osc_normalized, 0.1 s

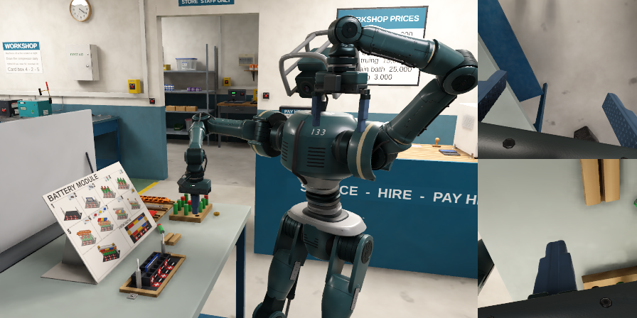R 334 -318 106, 0 0 -100, 57 -82 0, 0. L 330 255 494, 0 0 -100, 0 100 0, 110. Base. Camera 1078 711 610, -67 -71 -23, -73 68 1

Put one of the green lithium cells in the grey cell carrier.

[0.000, 0.000, 0.000, 0.000, 0.000, 0.000, 1.00, 0.000, 0.000, 0.000, 0.000, 0.000, 0.000, -1.00, 0.000, 0.000, 0.000]
